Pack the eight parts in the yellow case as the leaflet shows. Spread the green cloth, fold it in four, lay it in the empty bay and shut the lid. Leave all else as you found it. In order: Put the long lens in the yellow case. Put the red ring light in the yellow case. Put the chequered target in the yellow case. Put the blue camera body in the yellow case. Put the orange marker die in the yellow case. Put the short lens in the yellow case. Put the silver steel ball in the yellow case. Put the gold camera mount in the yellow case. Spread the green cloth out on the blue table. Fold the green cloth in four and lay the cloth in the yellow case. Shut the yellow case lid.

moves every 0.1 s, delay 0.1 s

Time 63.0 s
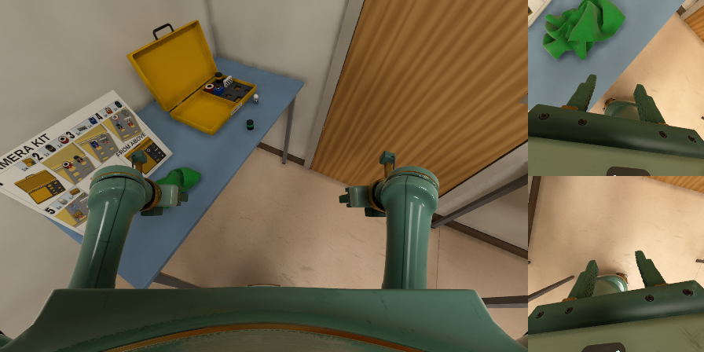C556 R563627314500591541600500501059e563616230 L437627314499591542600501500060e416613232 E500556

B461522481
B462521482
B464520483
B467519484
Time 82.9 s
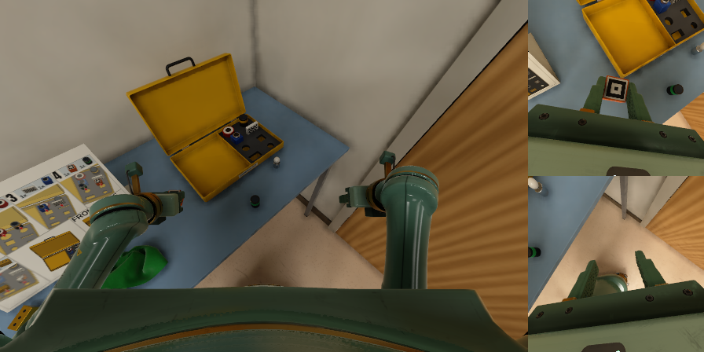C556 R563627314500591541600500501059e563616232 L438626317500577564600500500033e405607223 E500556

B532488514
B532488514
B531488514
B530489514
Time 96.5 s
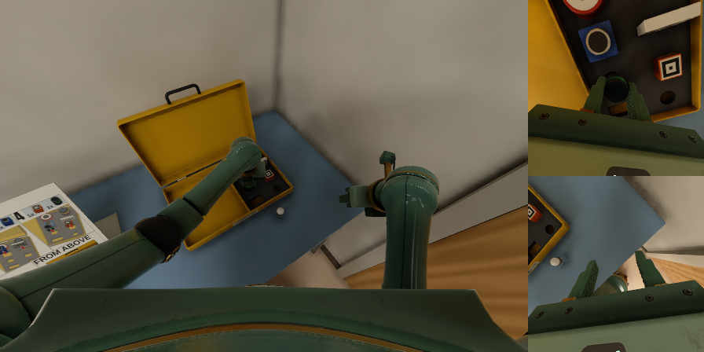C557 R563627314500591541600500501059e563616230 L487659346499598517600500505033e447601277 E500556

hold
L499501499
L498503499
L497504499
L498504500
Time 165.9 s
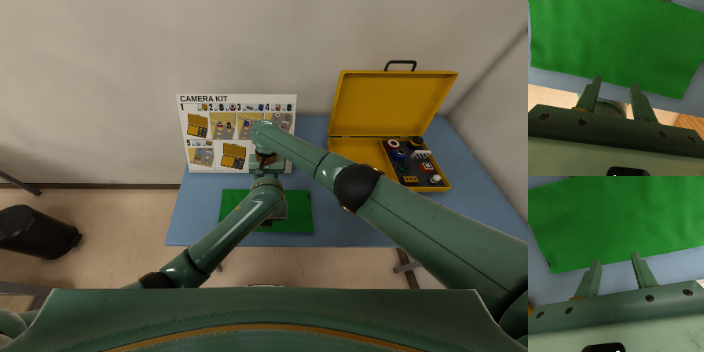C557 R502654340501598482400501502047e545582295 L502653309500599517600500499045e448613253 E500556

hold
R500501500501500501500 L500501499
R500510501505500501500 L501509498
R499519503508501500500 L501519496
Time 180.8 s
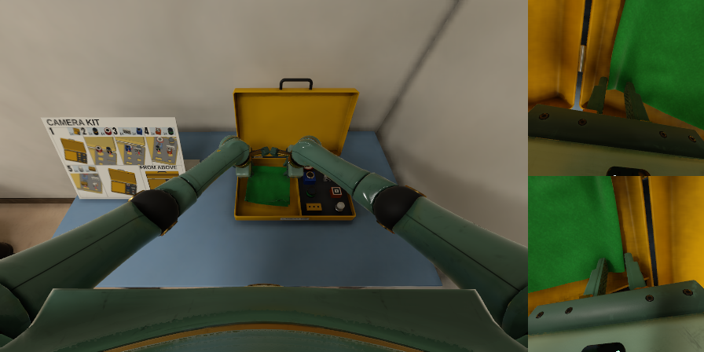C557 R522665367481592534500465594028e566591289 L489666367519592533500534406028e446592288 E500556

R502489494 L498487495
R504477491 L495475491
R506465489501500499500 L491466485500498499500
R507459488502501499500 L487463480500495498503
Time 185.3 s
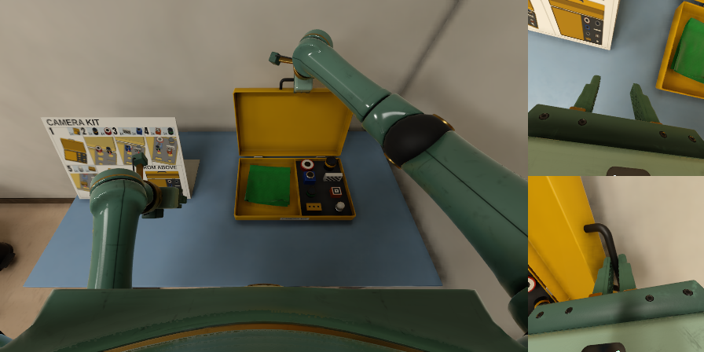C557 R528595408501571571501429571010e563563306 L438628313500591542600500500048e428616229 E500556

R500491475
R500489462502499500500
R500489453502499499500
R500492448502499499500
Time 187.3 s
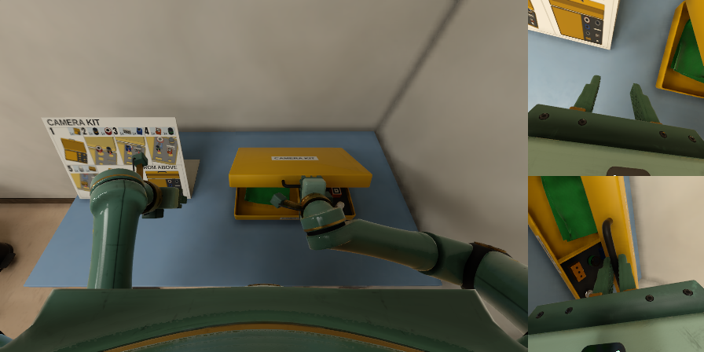C556 R528625323500560580500420560010e598600263 L438628313500591542600500500048e427616229 E500556

R501544483501500499500e500505488
R501535489501500499500
R501526493501500499500
R501520495
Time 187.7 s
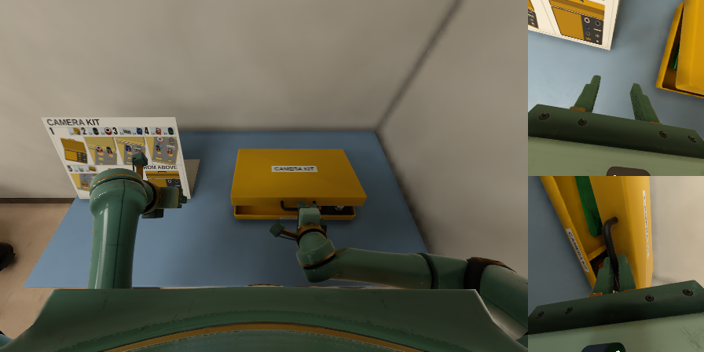C556 R528644315500557582500418557010e598602256 L438628313500591542600500500048e428616229 E500556

R501518496
R501517496501500500500
R501517497
R501517497
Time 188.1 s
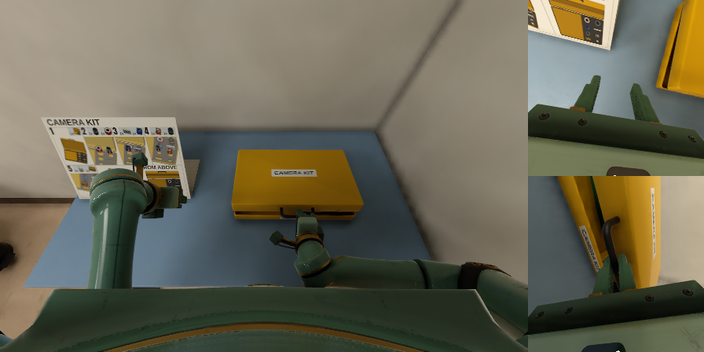C557 R528652313500556583500417556010e597603255 L438628313500591542600500500048e428616229 E500556

R501515497
R501510498500500499500
hold
hold
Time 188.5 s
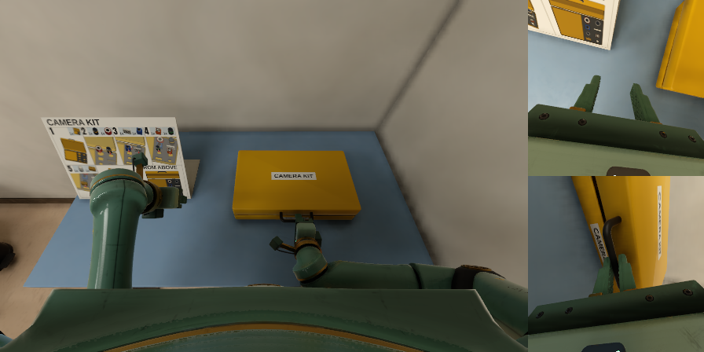C557 R528657312500556583500417556010e596604254 L438628313500591542600500500048e428616229 E500556

hold
R501499499500500500514
hold
hold
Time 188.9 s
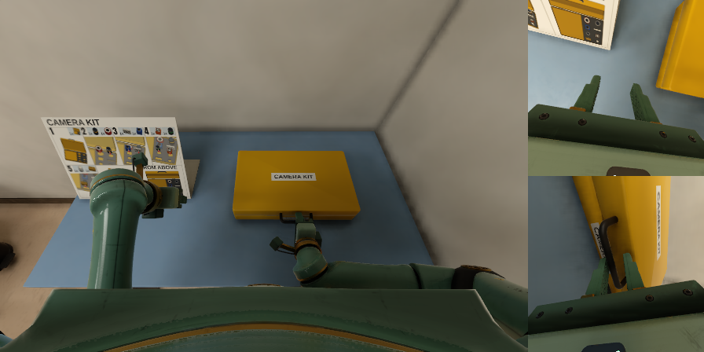C557 R528657312500556583500417556024e596604254 L438628313500591542600500500048e428616229 E500556

hold
R500496495
R501489486499500500500e505499495
R504478484494501500510e511495495
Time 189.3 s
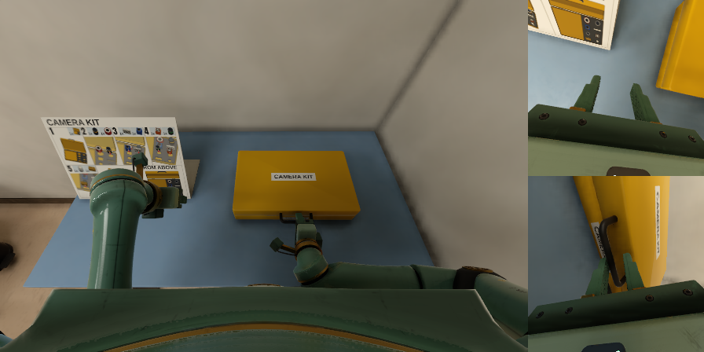C557 R528656311500556583500417556024e596604254 L438628313500591542600500500048e428615229 E500556

R509466490486501500500e515491500
R512457497480500500511e516488505
R514453501477500500500e512489510
R513457502479500500506e505492512
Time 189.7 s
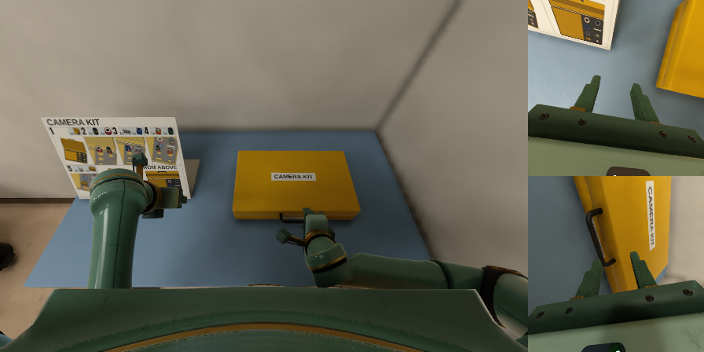C557 R532641307500573569500431573044e602601253 L438628313500591542600500500048e427616229 E500556

R509466501483500500500e499496511
R506478501489500500500
R503490501
hold
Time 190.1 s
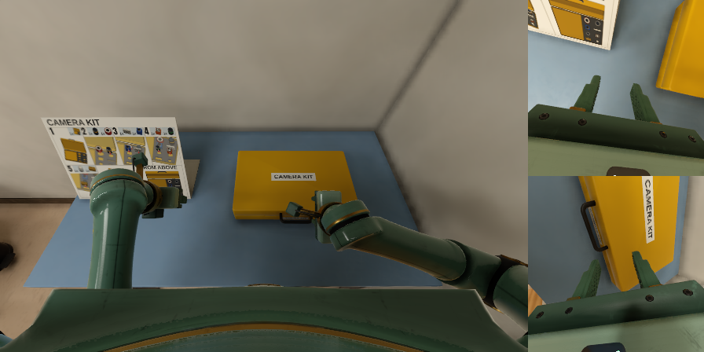C557 R536629307499586551500449586050e604598258 L438628313500591542600500500048e428615229 E500556

R500499500
hold
hold
hold
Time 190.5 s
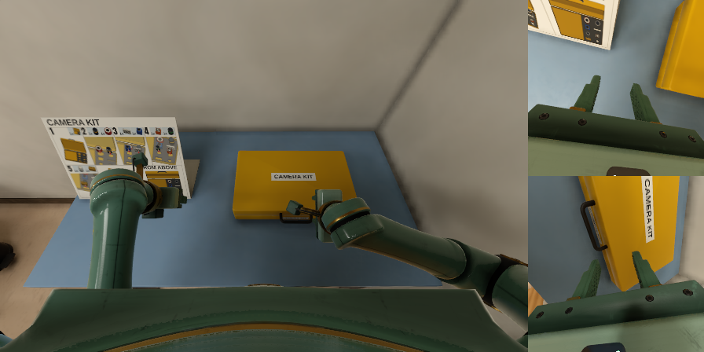C557 R536628307500586552500448586050e603598258 L438628313500591542600500500048e428616229 E500556

hold
hold
hold
hold
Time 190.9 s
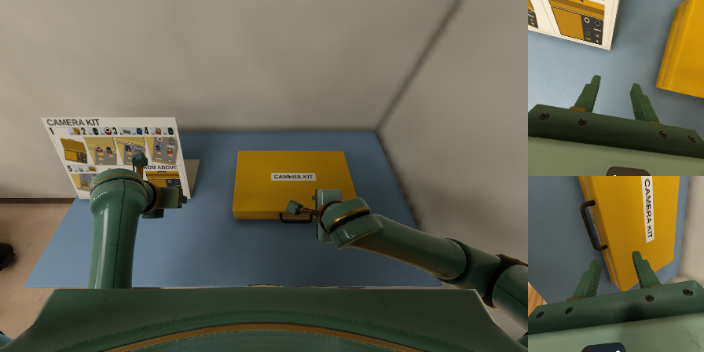C557 R536629307500586552501448586050e603598258 L438628313500591542600500500048e427616229 E500556

done
